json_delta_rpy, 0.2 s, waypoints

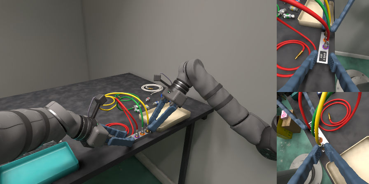R 450 -297 37, 36 54 -76, 69 -71 -17, 9. L 499 -201 25, -30 -75 -59, -93 38 0, 27. Camera 234 183 396, 46 -80 -39, -86 -50 1

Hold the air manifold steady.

{"right": {"position": {"x": -0.7, "y": 0.6, "z": -1.0}, "rotation": {"roll": 0.0, "pitch": 0.0, "yaw": -6.5}, "grip": 0.06}, "left": {"position": {"x": -0.3, "y": 0.0, "z": -0.7}, "rotation": {"roll": 0.1, "pitch": 0.0, "yaw": -0.2}, "grip": 0.14}}
